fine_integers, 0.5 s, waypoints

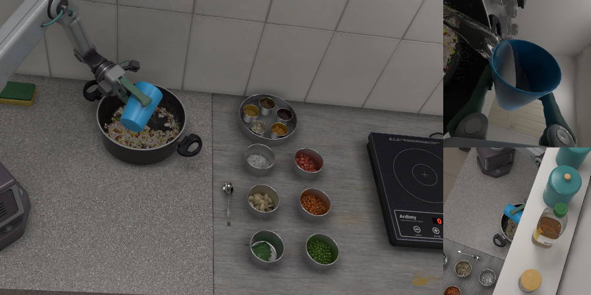R 435 -90 182, 9 -97 -21, -14 -22 96, 75. Camera -144 -715 1156, 52 33 -79, 69 -71 16
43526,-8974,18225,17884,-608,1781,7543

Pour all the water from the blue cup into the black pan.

44329,-8959,18244,17015,1384,471,6900
